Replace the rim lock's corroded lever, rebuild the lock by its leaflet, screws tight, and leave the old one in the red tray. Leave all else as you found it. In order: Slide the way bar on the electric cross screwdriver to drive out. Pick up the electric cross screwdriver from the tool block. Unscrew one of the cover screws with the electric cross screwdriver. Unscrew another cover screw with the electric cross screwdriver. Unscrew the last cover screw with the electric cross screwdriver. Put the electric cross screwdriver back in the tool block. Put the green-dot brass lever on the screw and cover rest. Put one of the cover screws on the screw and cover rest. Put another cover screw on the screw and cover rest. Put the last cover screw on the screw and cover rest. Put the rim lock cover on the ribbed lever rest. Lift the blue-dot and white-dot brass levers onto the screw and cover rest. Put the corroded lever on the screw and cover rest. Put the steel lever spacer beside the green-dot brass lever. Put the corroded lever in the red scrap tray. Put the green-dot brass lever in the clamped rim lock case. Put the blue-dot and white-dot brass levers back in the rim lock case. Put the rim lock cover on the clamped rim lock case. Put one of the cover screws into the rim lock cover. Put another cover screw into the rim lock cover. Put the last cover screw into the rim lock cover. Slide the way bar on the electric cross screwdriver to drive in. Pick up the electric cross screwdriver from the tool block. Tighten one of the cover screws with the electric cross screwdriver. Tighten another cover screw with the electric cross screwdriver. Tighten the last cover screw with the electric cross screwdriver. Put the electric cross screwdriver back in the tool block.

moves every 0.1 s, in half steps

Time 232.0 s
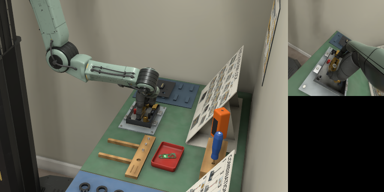C531 R503713581488599507526496597038t520516649i519594650m508554576r487551568e426652575

R500502500502500504500
R500504500
R500506500501500502500
R500506500
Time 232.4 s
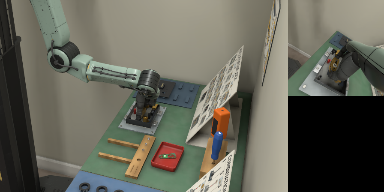C531 R503714581486599508526496597038t520516649i519593650m508554576r487551568e428652574

hold
hold
Rt500509499i501491499
Rt500503500i500497500
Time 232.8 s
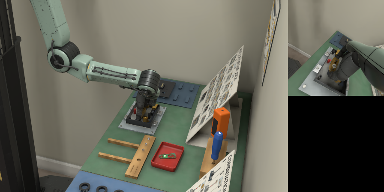C531 R503714581486599508526496597038t520516649i519594650m508554576r487551568e428652574

Rt500499500i500501500
hold
Rt500499500i500501500
Rt500499500i500501500
Rt500497500i500503500
Rt500494500i500507500m500499504r500499503
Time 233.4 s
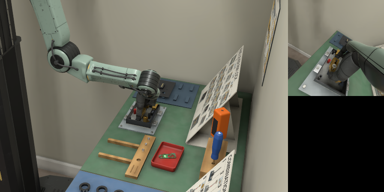C531 R503714581486599508526496597042t520514649i519596650m508554576r487551568e428652574

Rt500495500i500506500m500498508r500498507
Rt500499500i500503500m500498509r500497508
Rm500500507r500499507
Rm500501505r500499505
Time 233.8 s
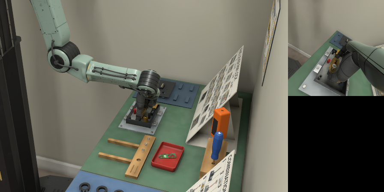C531 R503714581486599508526496597047t520510649i519602650m508552586r487548576e428652574

Rr500500503
Rm500500502
hold
hold
R500494500
